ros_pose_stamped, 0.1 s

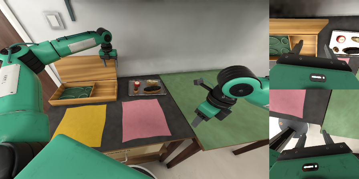R 420 -161 163, -1 0 -100, 75 -66 0, 60. L 664 420 198, 16 7 -99, 30 -96 -2, 78. Camera 134 30 523, 70 26 -67, 35 -94 0
right_pose: {position: {x: 0.4199, y: -0.1611, z: 0.1628}, orientation: {x: -0.910, y: -0.414, z: 0.003, w: 0.000}}
right_gripper: {position: 0.0598}
left_pose: {position: {x: 0.6644, y: 0.4205, z: 0.1978}, orientation: {x: -0.985, y: -0.148, z: -0.082, w: 0.022}}
left_gripper: {position: 0.0783}

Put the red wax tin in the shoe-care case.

right_pose: {position: {x: 0.4196, y: -0.1614, z: 0.1625}, orientation: {x: -0.910, y: -0.414, z: 0.003, w: 0.001}}
left_pose: {position: {x: 0.6832, y: 0.3748, z: 0.1748}, orientation: {x: -0.990, y: -0.127, z: -0.063, w: 0.016}}
